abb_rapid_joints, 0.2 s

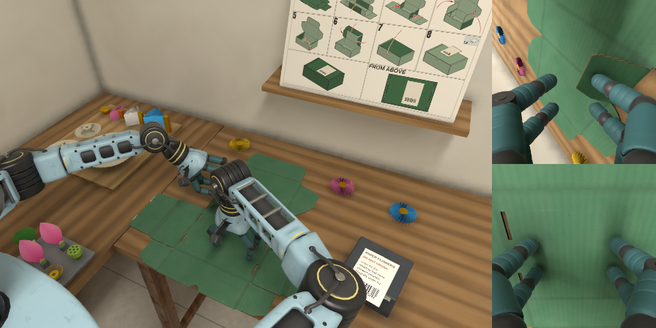R joints 74 25 -80 89 -105 92 153, 486 -69 777, 0 0 -100, 1 100 0, 75, tips 19 -46 131, 19 45 131, -19 47 131, -19 -45 131. L joints 71 33 -74 79 -86 51 150, 609 36 831, 29 -64 -71, -29 64 -71, 35, tips 19 26 131, 19 -26 131, -19 -26 131, -19 26 131. Torso joints 572. Base. Camera 24 -354 1509, 66 36 -66, 45 -89 -3
T_ROB_R: MoveAbsJ [73.6,25.1,-80.1,89.2,-104.9,92.2,152.8], vmax, fine, tool0;
T_ROB_R: g_MoveTo 74.6;
T_ROB_R: Set_thumb [18.9,-45.6,130.9];
T_ROB_R: Set_index [18.6,45.2,131.2];
T_ROB_R: Set_middle [-18.6,47.2,131.1];
T_ROB_R: Set_ring [-18.6,-45.2,130.9];
T_ROB_L: MoveAbsJ [70.5,33.3,-73.9,78.6,-86.3,50.8,150.1], vmax, fine, tool0;
T_ROB_L: g_MoveTo 35.4;
T_ROB_L: Set_thumb [18.5,26.0,131.1];
T_ROB_L: Set_index [18.6,-25.6,130.9];
T_ROB_L: Set_middle [-18.6,-25.6,130.9];
T_ROB_L: Set_ring [-18.6,25.5,131.4];
Set_torso [571.8];
Set_base [0.0,0.0,0.0];

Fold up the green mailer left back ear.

T_ROB_R: MoveAbsJ [72.7,25.0,-80.8,88.8,-105.7,91.2,153.0], vmax, fine, tool0;
T_ROB_R: g_MoveTo 76.3;
T_ROB_R: Set_thumb [19.1,-43.7,132.0];
T_ROB_R: Set_index [18.6,48.1,131.2];
T_ROB_R: Set_middle [-18.6,46.0,131.1];
T_ROB_R: Set_ring [-18.6,-45.6,131.4];
T_ROB_L: MoveAbsJ [68.5,29.2,-75.6,75.4,-88.5,47.4,150.4], vmax, fine, tool0;
T_ROB_L: g_MoveTo 34.4;
T_ROB_L: Set_thumb [18.4,25.2,130.9];
T_ROB_L: Set_index [18.6,-25.8,131.2];
T_ROB_L: Set_middle [-18.6,-25.8,131.2];
T_ROB_L: Set_ring [-18.6,25.8,131.4];
Set_torso [570.9];
